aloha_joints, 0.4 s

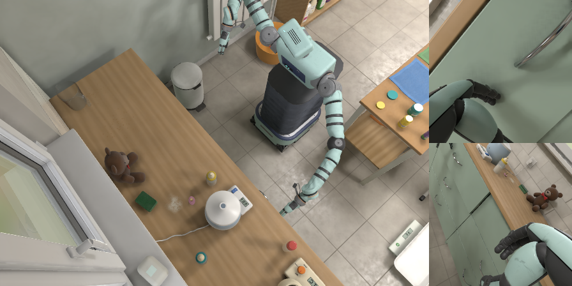R joints 86 128 -36 127 146 -77 34, 416 -312 409, 0 0 -100, 92 40 0, 36, tips 13 15 104, 17 64 105, 3 64 106. L joints 64 68 -48 45 121 -24 -29, 734 541 98, 37 0 -93, -93 1 -37, 81, tips 13 10 103, 18 -89 104, 3 -89 105. Torso joints 96. Base. Camera 1198 545 1883, -24 -29 -93, -76 65 -1
[1.112, 1.191, -0.842, 0.782, 2.119, -0.421, -0.511, 1.00, 0.013, 0.010, 0.103, 0.018, -0.089, 0.104, 0.003, -0.089, 0.105, 1.509, 2.234, -0.623, 2.214, 2.546, -1.347, 0.593, 0.45, 0.013, 0.015, 0.104, 0.017, 0.064, 0.105, 0.003, 0.064, 0.106, 0.096, 0.000, 0.000, 0.000]

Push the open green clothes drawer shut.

[1.129, 1.166, -0.830, 0.739, 2.125, -0.443, -0.533, 1.00, 0.013, 0.010, 0.103, 0.018, -0.089, 0.104, 0.003, -0.091, 0.105, 1.511, 2.236, -0.623, 2.215, 2.548, -1.347, 0.592, 0.45, 0.013, 0.015, 0.104, 0.018, 0.064, 0.105, 0.003, 0.064, 0.106, 0.096, 0.000, 0.000, 0.000]
